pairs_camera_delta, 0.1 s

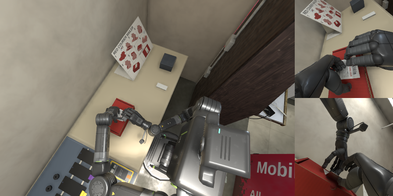R -154 119 922, -77 -25 59, -39 -55 -74, 30, tips 15 24 125, 21 69 125, 4 68 125, -12 69 121, -28 71 109. L -209 131 938, 1 53 85, -2 85 -53, 50, tips 15 -13 124, 21 -78 125, 4 -78 125, -12 -80 121, -28 -83 109. Base. Camera 1873, 2 -39 -92

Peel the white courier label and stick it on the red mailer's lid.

R: position x=+7 y=+2 z=-1 rotation rx=-0.1 ry=+0.1 rz=+0.0 grip=-1 thumb thumb_x=-1 thumb_y=+0 thumb_z=+0 index index_x=+0 index_y=+0 index_z=+0 middle middle_x=+0 middle_y=+0 middle_z=+0 ring ring_x=+0 ring_y=+0 ring_z=+0 little little_x=+0 little_y=+0 little_z=+0 | L: position x=+4 y=+13 z=+14 rotation rx=-2.8 ry=+0.7 rz=+0.1 grip=+7 thumb thumb_x=+0 thumb_y=-1 thumb_z=+1 index index_x=+2 index_y=-7 index_z=+1 middle middle_x=+1 middle_y=-8 middle_z=+2 ring ring_x=+0 ring_y=+0 ring_z=+0 little little_x=+0 little_y=+0 little_z=+0 | base forward=+0 left=+0 turn_left=+0.0
